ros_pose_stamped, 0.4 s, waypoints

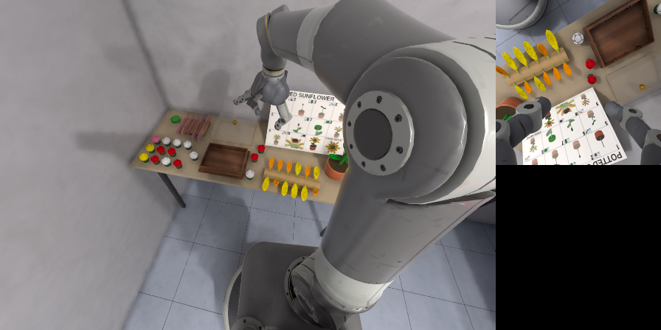R 548 147 367, 17 1 -99, 60 79 11, 71, tips 0 -48 176, 30 125 157, 0 46 178, -30 125 157. Base. Camera 12 163 811, 58 6 -81, 10 -99 0
pose: {position: {x: 0.5481, y: 0.1470, z: 0.3674}, orientation: {x: 0.321, y: 0.943, z: 0.029, w: 0.078}}
gripper: {position: 0.0715}
thumb: {thumb_x: 0.0000, thumb_y: -0.0485, thumb_z: 0.1756}
index: {index_x: 0.0303, index_y: 0.1246, index_z: 0.1569}
middle: {middle_x: 0.0000, middle_y: 0.0463, middle_z: 0.1777}
ring: {ring_x: -0.0303, ring_y: 0.1247, ring_z: 0.1570}
base: {forward: 0.0000, left: 0.0000, turn_left: 0.000}

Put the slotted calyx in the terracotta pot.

pose: {position: {x: 0.5485, y: 0.1483, z: 0.3670}, orientation: {x: 0.321, y: 0.943, z: 0.028, w: 0.077}}
gripper: {position: 0.0722}
thumb: {thumb_x: 0.0000, thumb_y: -0.0483, thumb_z: 0.1755}
index: {index_x: 0.0303, index_y: 0.1244, index_z: 0.1572}
middle: {middle_x: 0.0000, middle_y: 0.0467, middle_z: 0.1777}
ring: {ring_x: -0.0303, ring_y: 0.1246, ring_z: 0.1570}
base: {forward: 0.1166, left: 0.0111, turn_left: 0.197}
